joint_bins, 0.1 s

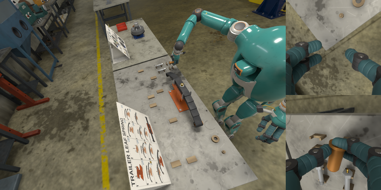R joints 90 92 -87 114 -105 85 136, 421 -462 77, 0 -42 -91, 1 91 -42, 6, tips 0 -10 142, 12 6 141, -12 20 148. L joints 90 111 -54 132 -82 86 -86, 387 372 254, 28 13 -95, -64 -71 -28, 35, tips 0 27 146, 12 -25 147, -12 -25 147. Torso joints 443. Base. Camera 840 476 864, -4 -64 -77, -95 26 -17

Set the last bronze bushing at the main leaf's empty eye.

128 120 131 133 129 131 140 0 128 128 128 128 128 128 128 128 128 128 128 128 128 128 128 128 71 128 128 128 128 128 128 128 128 128 128 128 128 128
